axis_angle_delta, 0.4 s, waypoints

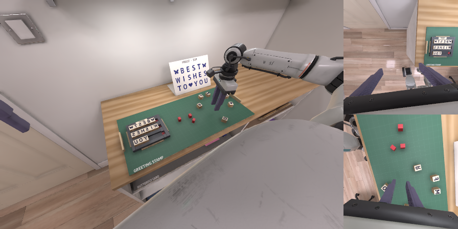R 368 -496 73, 0 1 -100, 88 -48 0, 36. L 440 199 297, 0 0 -100, 0 -100 0, 128. Base. Camera 135 -46 492, 55 -39 -74, -58 -82 0

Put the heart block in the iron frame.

right position: -1.8 -12.8 -0.9; rotation: -0.12 -0.01 -0.99 6.1
left position: 0.0 0.0 0.0; rotation: 1.00 -0.07 -0.04 0.1
base: 0.0 0.0 0.0
